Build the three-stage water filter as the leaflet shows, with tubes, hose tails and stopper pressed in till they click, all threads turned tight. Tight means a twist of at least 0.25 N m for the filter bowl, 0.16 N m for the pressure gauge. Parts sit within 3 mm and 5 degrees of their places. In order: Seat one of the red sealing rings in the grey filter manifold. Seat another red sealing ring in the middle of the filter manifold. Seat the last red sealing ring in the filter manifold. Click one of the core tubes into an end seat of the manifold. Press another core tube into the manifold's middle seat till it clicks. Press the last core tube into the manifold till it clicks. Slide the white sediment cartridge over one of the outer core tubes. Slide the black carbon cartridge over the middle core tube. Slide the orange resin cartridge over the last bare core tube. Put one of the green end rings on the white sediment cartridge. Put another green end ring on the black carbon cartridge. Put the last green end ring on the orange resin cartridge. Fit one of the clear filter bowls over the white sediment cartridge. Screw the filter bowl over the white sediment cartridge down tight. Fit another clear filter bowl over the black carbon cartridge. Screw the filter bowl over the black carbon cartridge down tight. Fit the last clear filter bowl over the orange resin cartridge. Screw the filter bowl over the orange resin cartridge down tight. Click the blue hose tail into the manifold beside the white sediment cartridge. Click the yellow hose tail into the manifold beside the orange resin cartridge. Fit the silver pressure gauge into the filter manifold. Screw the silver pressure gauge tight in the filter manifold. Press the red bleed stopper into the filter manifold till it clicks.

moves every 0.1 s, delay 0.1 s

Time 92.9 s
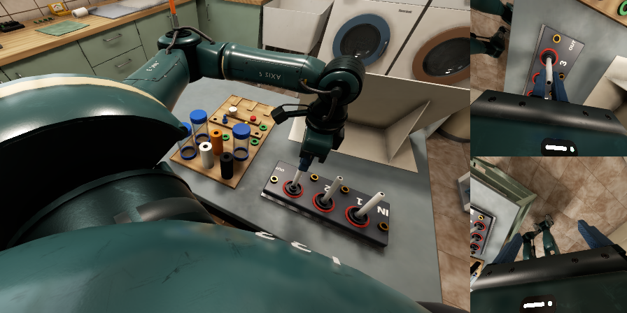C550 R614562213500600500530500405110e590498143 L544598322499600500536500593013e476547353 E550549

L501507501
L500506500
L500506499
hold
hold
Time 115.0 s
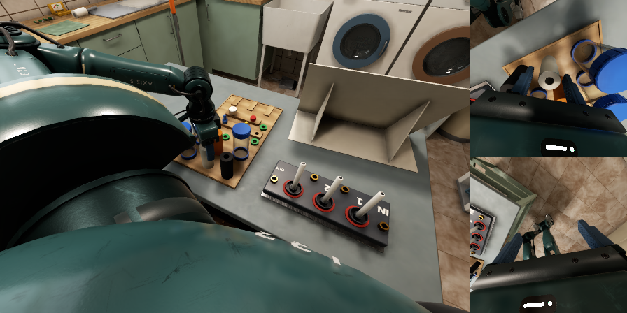C550 R614562213500600500530500405110e590498143 L482615349500600500459500591058e413537330 E550549

L500500500500500500475
hold
hold
hold
hold
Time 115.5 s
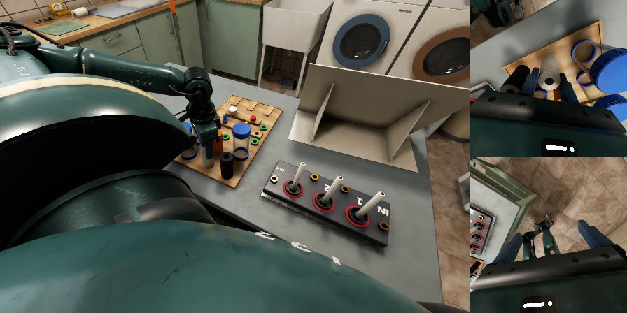C550 R614562213500600500530500405110e590498143 L482615349500600500459500591038e413537330 E550549

hold
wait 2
L500490500
L501479499
L503464498
L507453497500501500500
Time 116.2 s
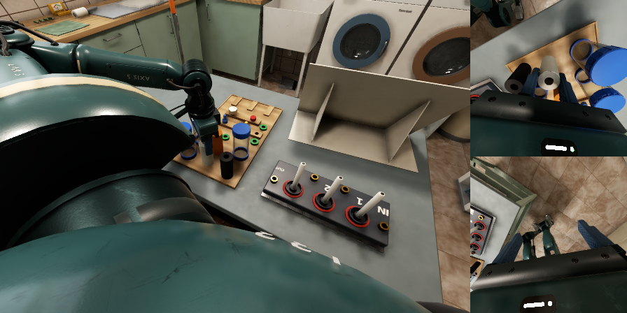C550 R614562213500600500530500405110e590498143 L483607349500600500459500591038e412537328 E550549

L513447494500503500500
L520449491500504500500
L529454486499506500500
L537461482499507501500
L545471479500509501500
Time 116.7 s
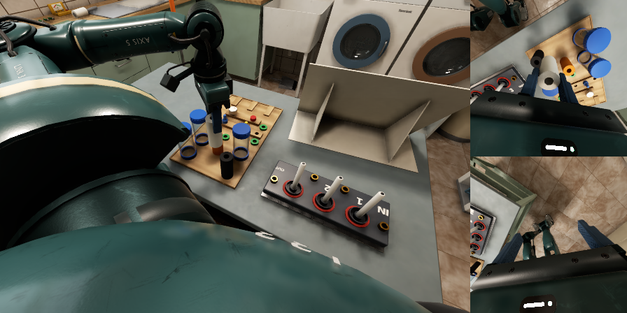C550 R614562213500600500530500405110e590498143 L493583344500600500465500594038e416538333 E550549

Re500500499 L549481477500509500500e552501535
L551489476500510499500
L552494476500510500500
L553497475499510500500
L553497475499510500500
